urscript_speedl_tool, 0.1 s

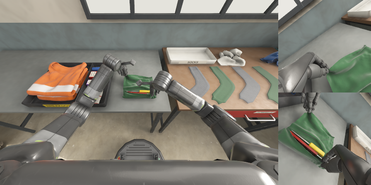R 87 517 350, 0 99 -16, 0 16 99, 0, tips 14 42 125, 22 49 125, 6 53 126, -12 47 121, -28 49 110. L -101 488 509, 11 99 3, 0 3 -100, 0, tips 17 -47 125, 23 -56 127, 4 -44 124, -13 -47 121, -28 -49 109. Base. Head 0 52. Camera 562, 0 82 58, 100 0 0

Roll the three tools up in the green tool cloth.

speedl(in_tool([-0.008, 0.019, 0.007, 0.07, 0.01, 0.00]), a=5) # right
rq_move(255) # right
set_thumb([0.000, 0.000, 0.000]) # right
set_index([0.000, 0.000, 0.000]) # right
set_middle([0.000, 0.000, 0.000]) # right
set_ring([0.000, 0.000, 0.000]) # right
set_little([0.000, 0.000, 0.000]) # right
speedl(in_tool([0.000, 0.000, 0.000, 0.00, 0.00, 0.00]), a=5) # left
rq_move(255) # left
set_thumb([0.000, 0.000, 0.000]) # left
set_index([0.000, 0.000, 0.000]) # left
set_middle([0.000, 0.000, 0.000]) # left
set_ring([0.000, 0.000, 0.000]) # left
set_little([0.000, 0.000, 0.000]) # left
set_base([0.000, 0.000, 0.00])
set_head([0.00, 0.00])
